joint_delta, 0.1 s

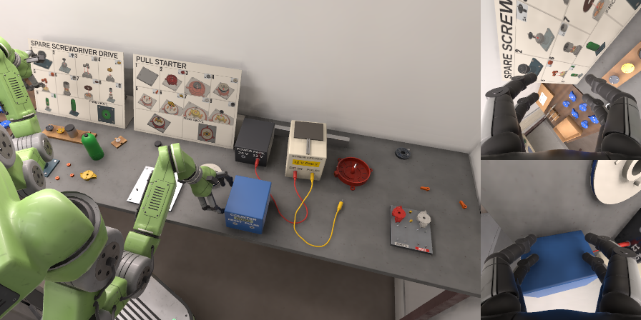R joints -21 -40 88 64 13 -120 34, 483 -162 62, 35 -36 -86, 89 40 20, 75, tips 19 -45 146, 18 46 147, -18 44 147, -18 -47 147. L joints 57 11 49 90 124 146 119, 384 639 245, 38 49 -79, -49 -62 -62, 75, tips 18 46 147, 18 -45 147, -18 -46 147, -18 45 147. Torso joints 631. Base. Camera 80 -572 981, 48 39 -79, 62 -79 -2

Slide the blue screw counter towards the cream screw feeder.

R547530482491496531433501t500499500i500500500m500501500r500502500 L498499501500498501500501t500500500i500499500m500499500r500501500 B500500500
